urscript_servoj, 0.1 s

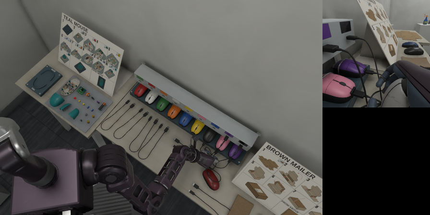R joints -23 12 43 92 -30 -62 129, 157 -588 67, 38 -53 -76, -77 -64 6, 13, tips 14 21 90, 14 57 91, 5 37 62, -8 34 55, -18 33 50. Torso joints 798. Base. Camera -133 -266 1293, 43 -9 -90, -17 -99 2
servoj([-0.3934, 0.2163, 0.7498, 1.6041, -0.5164, -1.0772, 2.2591])
rq_move(214)
set_thumb([0.014, 0.021, 0.090])
set_index([0.014, 0.057, 0.091])
set_middle([0.005, 0.037, 0.062])
set_ring([-0.008, 0.034, 0.055])
set_little([-0.018, 0.033, 0.050])
set_torso([0.798])
set_base([0.000, 0.000, 0.0000])

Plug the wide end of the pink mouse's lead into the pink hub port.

servoj([-0.4932, 0.3112, 0.6931, 1.7246, -0.2381, -1.2332, 1.9490])
rq_move(215)
set_thumb([0.014, 0.022, 0.090])
set_index([0.014, 0.058, 0.091])
set_middle([0.006, 0.037, 0.062])
set_ring([-0.008, 0.034, 0.056])
set_little([-0.018, 0.033, 0.049])
set_base([0.000, 0.000, 0.0004])
